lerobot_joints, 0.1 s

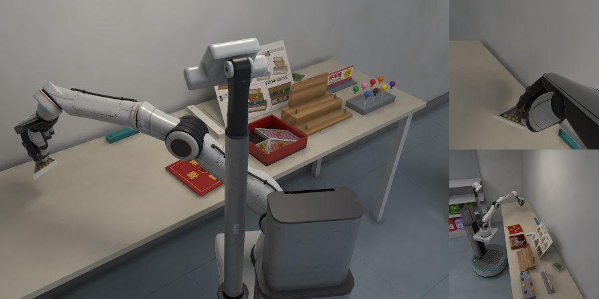R joints -68 46 42 -35 68 9, 403 752 167, 0 0 -100, 71 70 1, 4, tips 21 53 176, 34 80 178, 8 78 177, -14 61 80, -31 59 72. Torso joints 387. Base. Camera -827 275 1045, 81 -9 -58, -11 -99 1
{"j1.pos": -67.7, "j2.pos": 45.9, "j3.pos": 41.9, "j4.pos": -34.9, "j5.pos": 68.1, "j6.pos": 8.8, "grip.pos": 3, "thumb_x.pos": 21.1, "thumb_y.pos": 53.4, "thumb_z.pos": 175.9, "index_x.pos": 33.7, "index_y.pos": 79.6, "index_z.pos": 178.2, "middle_x.pos": 8.5, "middle_y.pos": 78.3, "middle_z.pos": 177.3, "ring_x.pos": -14.2, "ring_y.pos": 60.9, "ring_z.pos": 79.5, "little_x.pos": -31.0, "little_y.pos": 59.4, "little_z.pos": 72.2, "t1.pos": 386.7, "forward.pos": 0.0, "left.pos": 0.0, "turn_left.pos": 0.0}

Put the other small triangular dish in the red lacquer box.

{"j1.pos": -67.6, "j2.pos": 45.9, "j3.pos": 42.0, "j4.pos": -34.8, "j5.pos": 68.1, "j6.pos": 8.8, "grip.pos": 0, "thumb_x.pos": 22.3, "thumb_y.pos": 63.8, "thumb_z.pos": 172.6, "index_x.pos": 32.1, "index_y.pos": 72.8, "index_z.pos": 175.9, "middle_x.pos": 8.3, "middle_y.pos": 74.2, "middle_z.pos": 175.5, "ring_x.pos": -14.8, "ring_y.pos": 60.7, "ring_z.pos": 79.3, "little_x.pos": -30.4, "little_y.pos": 59.3, "little_z.pos": 72.2, "t1.pos": 386.7, "forward.pos": 16.7, "left.pos": -24.6, "turn_left.pos": 0.1}
